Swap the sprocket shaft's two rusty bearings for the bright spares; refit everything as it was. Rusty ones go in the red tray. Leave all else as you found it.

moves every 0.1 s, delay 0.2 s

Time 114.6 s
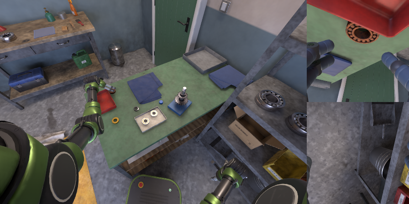C554 R608729278532591528569458558126t500425646i512574647m488574647e538653217 L412689424543582537424511564065t500542645i512460646m488460646e428632310

L500506499
L500514499
L500520499
L500521499
L500519499
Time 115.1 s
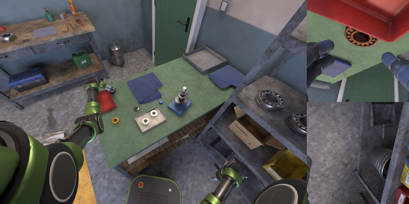C554 R608729278532591528569458558126t500425646i512574647m488574647e538653218 L412694425544582537424511564065t500542645i512460646m488460646e427631311

L501515498
L501509498
hold
hold
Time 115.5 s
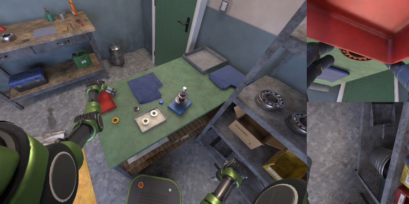C554 R608729278532591528569458558126t500425646i512574647m488574647e538653218 L412699424544582537424511564065t500542645i512460646m488460646e427630312

hold
L500489499t500500501
L500479499
L500471499
L501472499
